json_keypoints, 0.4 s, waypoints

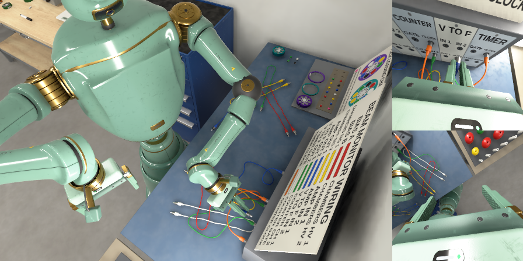R 419 -224 405, 0 0 -100, 0 -100 0, 110. L 572 74 137, 71 28 -65, 36 -93 -1, 11. Base. Camera 749 -115 993, -52 23 -82, 55 83 -11
{"right": {"points": [419.5, -223.9, 525.2, 419.4, -159.0, 405.1, 419.4, -289.0, 405.2]}, "left": {"points": [487.1, 40.4, 215.0, 577.3, 59.4, 136.7, 566.4, 88.1, 137.1]}, "base": [0.0, 0.0, 0.000]}

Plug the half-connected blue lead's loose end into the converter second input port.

{"right": {"points": [419.2, -223.4, 525.5, 419.1, -158.4, 405.5, 419.1, -288.4, 405.5]}, "left": {"points": [494.3, 41.5, 209.5, 582.5, 66.2, 131.2, 575.1, 85.1, 131.5]}}
